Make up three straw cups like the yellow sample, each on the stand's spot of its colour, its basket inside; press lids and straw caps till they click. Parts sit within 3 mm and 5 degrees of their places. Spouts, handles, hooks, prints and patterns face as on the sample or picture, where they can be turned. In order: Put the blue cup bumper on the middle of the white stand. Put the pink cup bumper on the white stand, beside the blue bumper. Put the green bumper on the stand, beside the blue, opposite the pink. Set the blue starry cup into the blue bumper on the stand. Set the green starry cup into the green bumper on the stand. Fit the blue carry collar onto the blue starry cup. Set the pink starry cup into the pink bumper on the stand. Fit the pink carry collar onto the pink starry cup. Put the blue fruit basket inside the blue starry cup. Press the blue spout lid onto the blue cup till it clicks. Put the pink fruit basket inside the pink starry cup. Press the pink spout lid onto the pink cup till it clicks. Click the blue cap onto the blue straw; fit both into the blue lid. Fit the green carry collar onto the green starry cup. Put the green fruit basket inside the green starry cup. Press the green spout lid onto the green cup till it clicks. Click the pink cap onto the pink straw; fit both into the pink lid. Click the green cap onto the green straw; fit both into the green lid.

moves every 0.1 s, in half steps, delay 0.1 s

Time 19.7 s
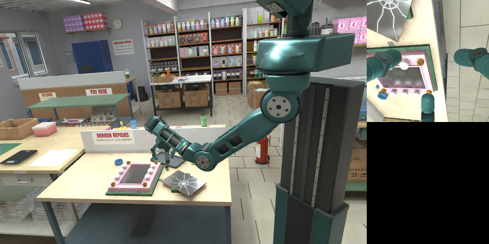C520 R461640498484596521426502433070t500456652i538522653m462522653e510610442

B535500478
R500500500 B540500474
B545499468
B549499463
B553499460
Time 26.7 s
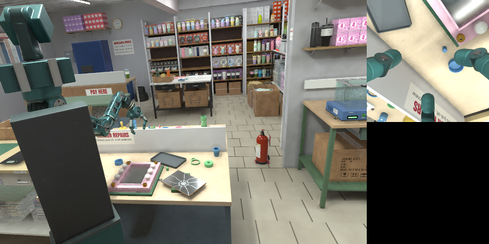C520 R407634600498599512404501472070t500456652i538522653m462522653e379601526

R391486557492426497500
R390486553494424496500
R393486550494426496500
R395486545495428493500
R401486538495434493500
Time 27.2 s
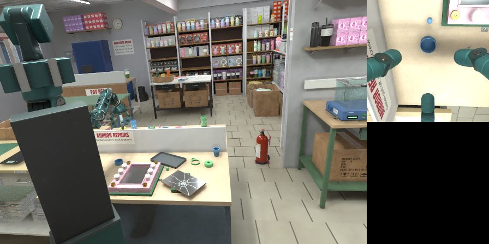C520 R379630614497600502443500418070t500456652i538522653m462522653e368593534

R423490527498448494500
R449492517499464498500
R475498507500482500500
R493498505
hold
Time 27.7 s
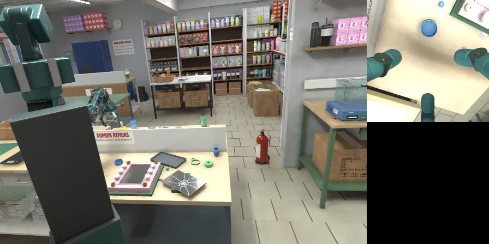C520 R364628619500600500475500403070t500456652i538522653m462522653e361585537

hold
hold
R499506498
R501514497e499516498
R502522499e500526500
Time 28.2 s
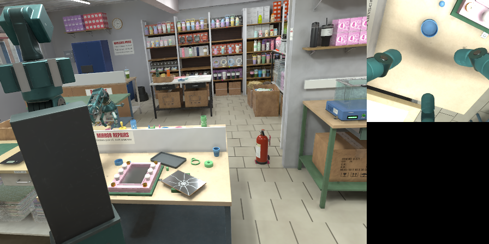C520 R363629619500600500475500403070t500456652i538522653m462522653e361585537

R502532499e500536500
R500538500e500540500
R498548501e499544498
R498554501e499546498
R500550500e499546498
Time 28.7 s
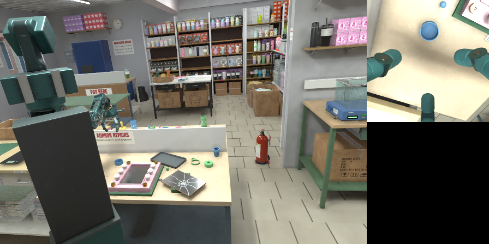C520 R364640619500600500475500403070t500456652i538522653m462522653e361594537

R500544500e500544500
R500542500e500544500
R500542500e500544500
R500544500e500544500
R500544500e500544500
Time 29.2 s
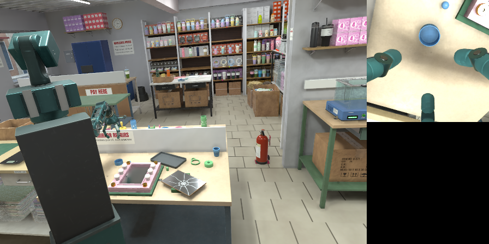C520 R364652619500600500475500403070t500456652i538522653m462522653e361606537

R500542500e500544500
R500542500e500544500
R500544500e500544500
R500542500e500544500
R500544500e500546500
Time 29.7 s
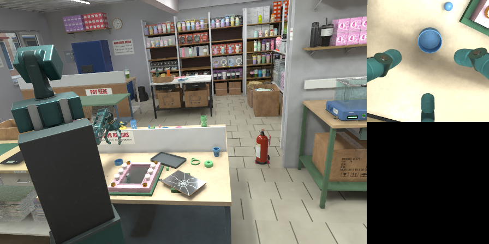C520 R364663619500600500475500403070t500456652i538522653m462522653e361618537

R500546500e500546500
R500548500e499546498
R500544500e500544500
R500544500e500546500
R500544500e500546500
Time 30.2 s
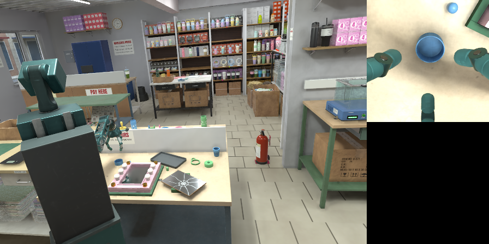C520 R364675619500600500475500403070t500456652i538522653m462522653e361630537

R500546500e500546500
R500544500e500546500
R500544500e500546500
R500540500e500546500
R500532500e498542501
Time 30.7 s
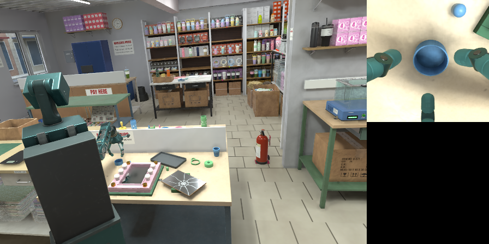C520 R364687619500600500475500403070t500456652i538522653m462522653e361642537

R500524500e500530500
R499514498e500516500
R499506498
hold
hold
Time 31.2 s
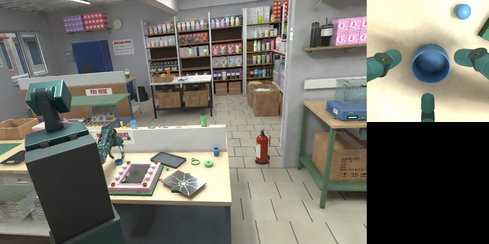C520 R364691619500600500475500403070t500456652i538522653m462522653e361648537

hold
R491514493
R482526487499498498500
R485534489
R492534497t500502500i497498500m503498500
R500530500t500504500i495497500m505497500
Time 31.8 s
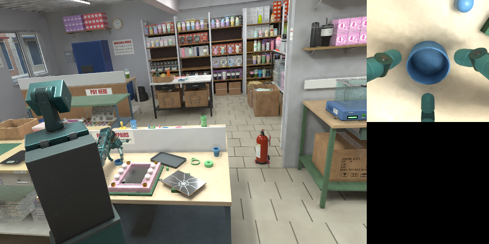C520 R361696617500600500476500403070t500456652i538522653m462522653e360652536

R501522502t500504500
R502512499t500505500i495497500m505497500
Rt500504500i495497500m505497500
Rt500504500i495497500m505497500
Rt500501501i499500500m501500500
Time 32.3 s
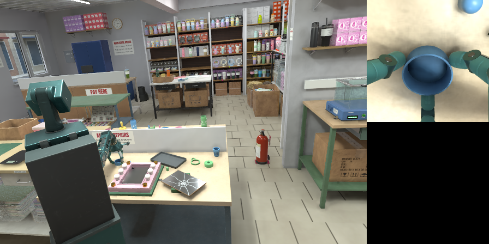C520 R361701617500600500476500403057t500462652i532518653m468518653e360653535

Rt500504499i494497498m506497498
Rt500508498i489494496m511494496
Rt500511496i485491494m515491494
R500490500e499494498
R500474500i486492495m514492495e500478500
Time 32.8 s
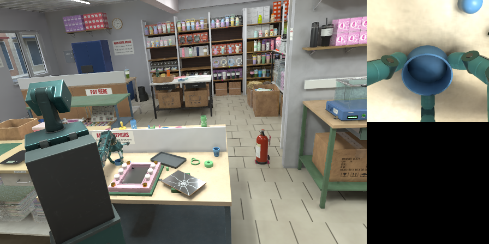C520 R361701617500600500475500403053t500464652i530517652m470517652e360653535

R500456500e500464500
R500450500e500458500
R500456500e500460500
R500464500e499464498
R500468500e499466498
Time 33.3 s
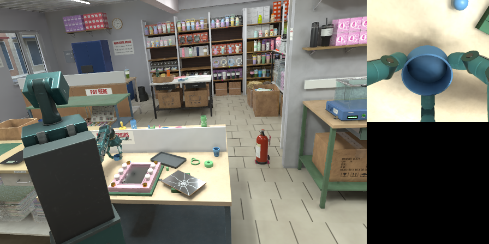C520 R361690617500600500475500403053t500464652i530517652m470517652e360645535

R500466500e499466498
R499470498e499468498
Re499474496
hold
R500502500
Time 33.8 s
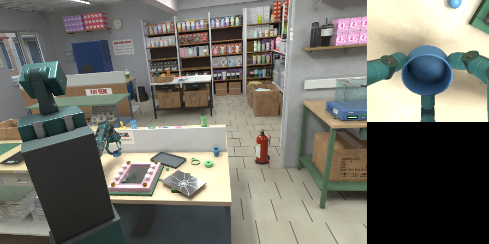C520 R361683617500600500475500403053t500464652i530517652m470517652e360636535

hold
hold
R500480500
R500456500
R500426500
